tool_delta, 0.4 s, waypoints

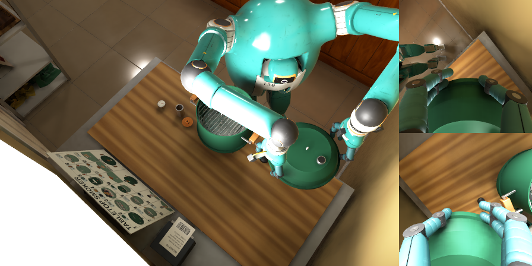R 160 953 336, -3 100 2, -38 -2 92, 51, tips 0 -35 146, 12 33 146, -12 34 147. L 391 950 387, 1 100 3, 7 3 -100, 51, tips 0 33 145, 12 -30 146, -12 -40 147. Base. Camera 2087, -6 90 42, 100 6 0

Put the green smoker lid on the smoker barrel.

R476544491500497527485t500503499i500501500m500488497 L490507491499499529482t500496499i500503500m500510499 B500500500
